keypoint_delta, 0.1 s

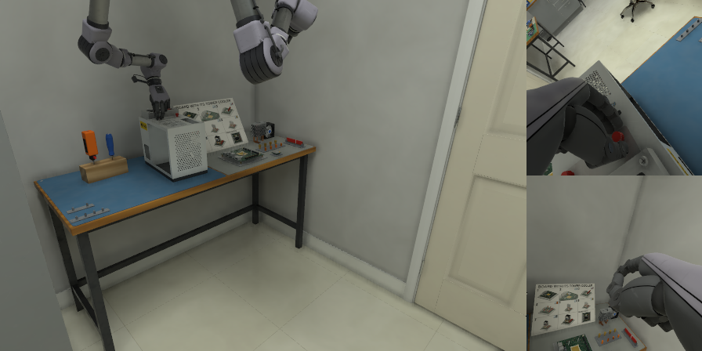R 33 22 1319, -43 79 43, 2 -47 88, 0, tips 33 78 95, 26 110 121, 5 40 64, -11 38 58, -27 36 55. L -496 331 1519, -12 98 14, -59 -18 79, 19, tips 15 -29 125, 22 -64 125, 5 -64 125, -11 -40 65, -27 -38 59. Base. Camera 1353, 0 38 92, 100 -1 0

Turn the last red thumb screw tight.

R500500500500500500500500500t500500500i500500500m500500500r500500500l500499501 L500500500485500483519500512t500500500i500501500m500501500r500500501l500500500 B500500500
